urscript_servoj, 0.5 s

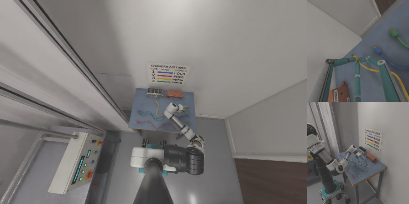R joints 19 28 -49 104 -14 -113 -76, 520 -334 68, 30 -68 -67, -27 61 -74, 8, tips 0 -14 200, 8 4 200, -8 3 200. Torso joints 505. Base. Camera 38 -1 1149, 44 5 -89, 9 -100 0
servoj([0.3373, 0.4864, -0.8485, 1.8184, -0.2418, -1.9711, -1.3276])
rq_move(243)
set_thumb([0.000, -0.014, 0.200])
set_index([0.008, 0.004, 0.200])
set_middle([-0.008, 0.003, 0.200])
set_torso([0.505])
set_base([0.000, 0.000, 0.0000])

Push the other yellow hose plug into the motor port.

servoj([0.3746, 0.5184, -0.9546, 1.8646, -0.3422, -1.9490, -1.3855])
rq_move(255)
set_index([-0.002, 0.003, 0.197])
set_middle([0.001, 0.002, 0.197])
